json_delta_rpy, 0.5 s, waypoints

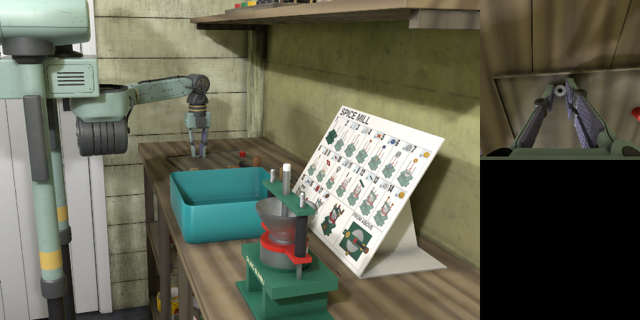R 561 507 26, 0 0 -100, 100 10 0, 19. Base. Camera 218 -1175 448, 28 93 -25, 96 -28 1

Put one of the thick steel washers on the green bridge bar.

{"arm": {"position": {"x": -5.2, "y": -45.3, "z": 41.4}, "rotation": {"roll": 0.1, "pitch": -0.1, "yaw": 3.1}, "grip": 0.09}, "base": {"forward": -0.1, "left": 0.1, "turn_left": 0.0}}
